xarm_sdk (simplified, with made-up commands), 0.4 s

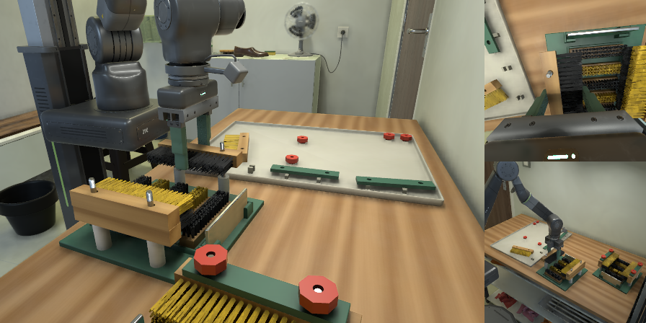R 440 -318 94, -1 0 -100, -9 -100 0, 63. Base. Camera 693 -799 301, -30 88 -38, 95 32 -1
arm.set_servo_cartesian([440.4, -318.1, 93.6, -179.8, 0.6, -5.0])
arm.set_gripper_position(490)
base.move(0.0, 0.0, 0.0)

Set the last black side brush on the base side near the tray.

arm.set_servo_cartesian([440.5, -317.9, 68.1, -180.1, 0.5, -5.0])
arm.set_gripper_position(414)
base.move(0.0, -0.1, 0.0)
